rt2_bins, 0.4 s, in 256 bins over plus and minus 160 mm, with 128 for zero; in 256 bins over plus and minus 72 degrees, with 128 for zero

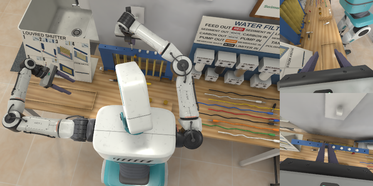R 550 57 1113, 31 -3 -95, -10 -99 0, 12. L 358 406 913, -6 -66 -75, -100 9 0, 70. Base. Camera -210 -33 2106, 42 2 -91, 6 -100 0

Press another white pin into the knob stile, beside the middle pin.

0 128 128 122 128 128 128 255 128 128 128 128 128 128 116 128 128 128
